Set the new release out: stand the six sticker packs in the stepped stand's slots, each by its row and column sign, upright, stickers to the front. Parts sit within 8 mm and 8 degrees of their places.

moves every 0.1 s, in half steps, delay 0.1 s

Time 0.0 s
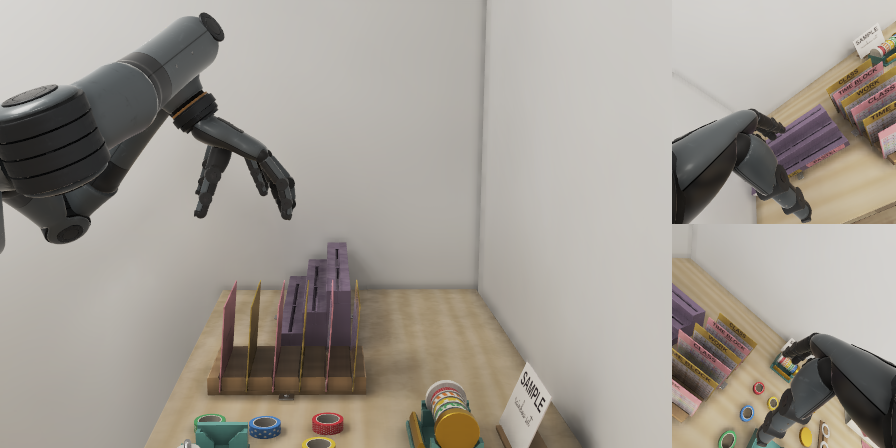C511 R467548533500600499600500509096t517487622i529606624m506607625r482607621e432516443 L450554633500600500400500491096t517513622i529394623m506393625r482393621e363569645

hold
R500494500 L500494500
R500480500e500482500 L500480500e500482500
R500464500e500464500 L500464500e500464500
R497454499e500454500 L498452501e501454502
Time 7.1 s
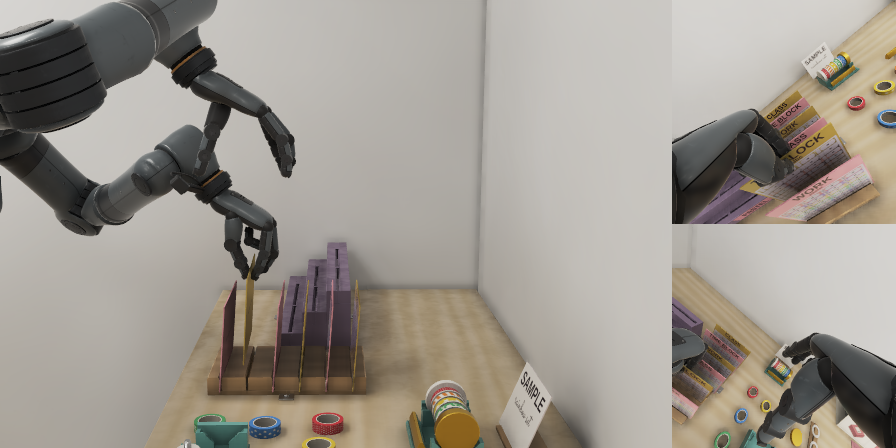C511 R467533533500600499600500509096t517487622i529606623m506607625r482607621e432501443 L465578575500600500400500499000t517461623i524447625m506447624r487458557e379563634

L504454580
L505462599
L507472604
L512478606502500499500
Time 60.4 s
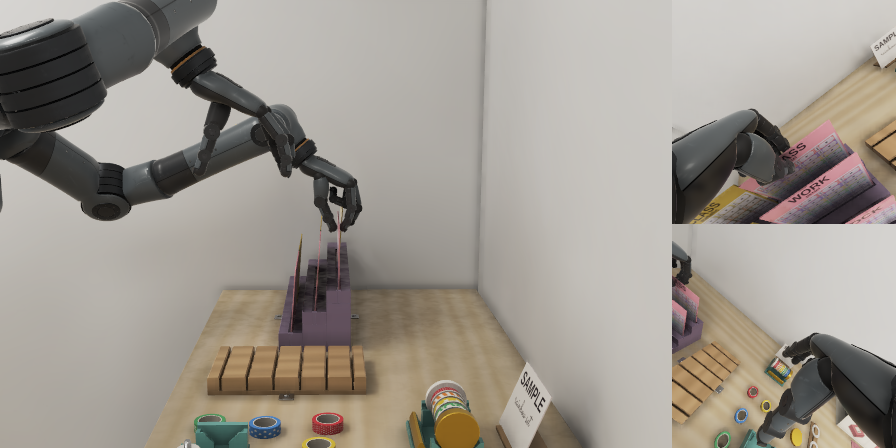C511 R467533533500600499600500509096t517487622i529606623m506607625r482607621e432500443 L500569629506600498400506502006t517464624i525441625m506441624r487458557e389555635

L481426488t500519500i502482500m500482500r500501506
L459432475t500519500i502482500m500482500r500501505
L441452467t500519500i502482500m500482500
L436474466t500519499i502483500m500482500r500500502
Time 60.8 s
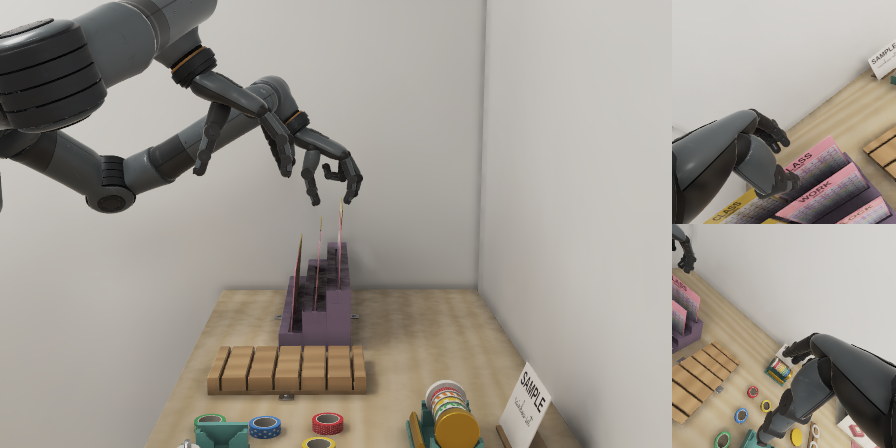C511 R467533533500600499600500509096t517487622i529606623m506607625r482607621e432500443 L496556626507600498400507502048t517485624i527420625m506420625r487460565e390552637

L444490470t500518499i502482500m500481500
L462498478t500517498i501485499m500484500
L478500487
Li500496499
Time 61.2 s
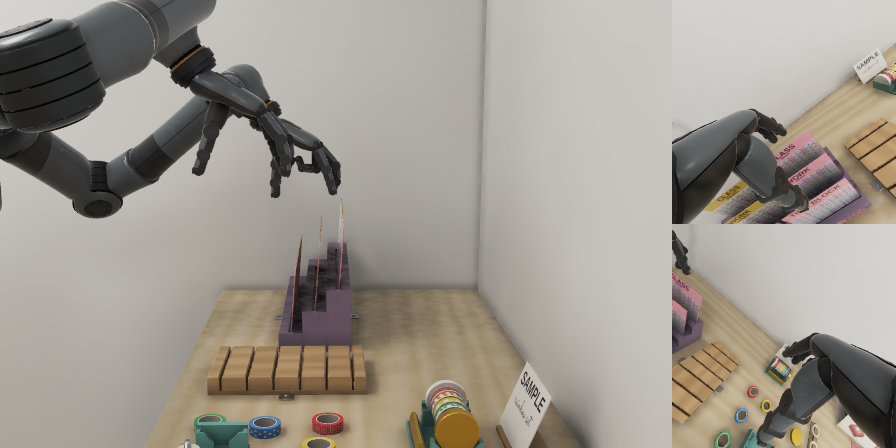C511 R466532533500600499600500509096t517487622i529606623m506607625r482607621e432500443 L484552619507600498400507502094t517508623i529397625m506397625r487460566e383555638

L497502499
hold
hold
L500500500500502500500
hold
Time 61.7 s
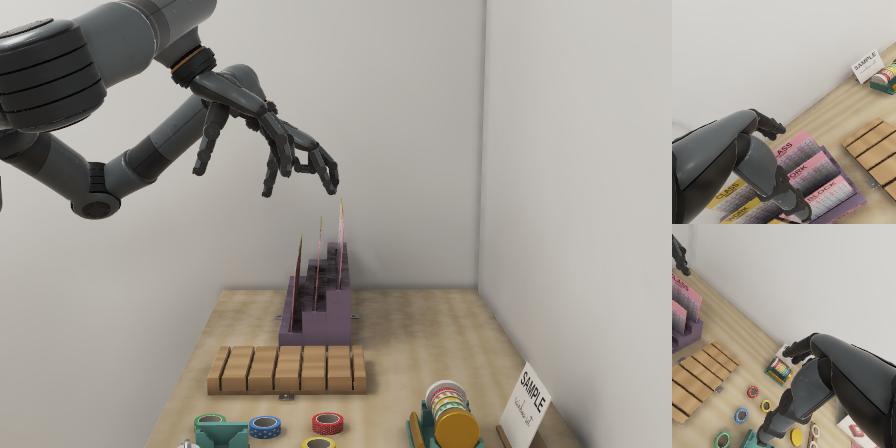C511 R467533533500600499600500509096t517487622i529606623m506607625r482607621e432500443 L483552619506600497400506502096t517513622i529395624m506393625r487460566e383556638

hold
hold
hold
hold
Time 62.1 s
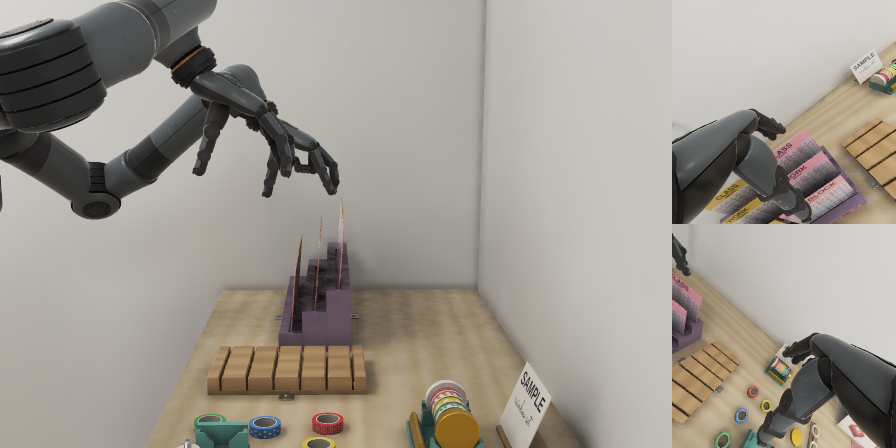C511 R467533533500600499600500509096t517487622i529606623m506607625r482607621e432500443 L483552619506600497400506503096t517513622i529395624m506393625r487460566e383556638

hold
hold
hold
hold
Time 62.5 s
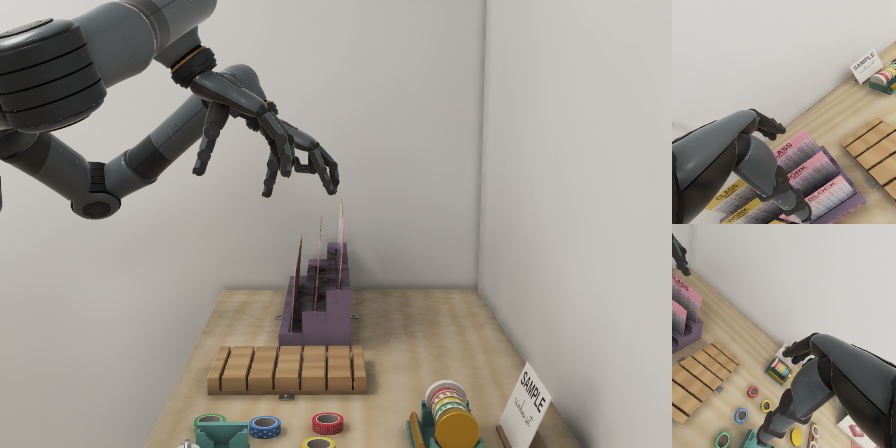C511 R467533533500600499600500509096t517487622i529606623m506607625r482607621e432500443 L483552619506600497400506503096t517513622i529395624m506393625r487460566e383556638

done
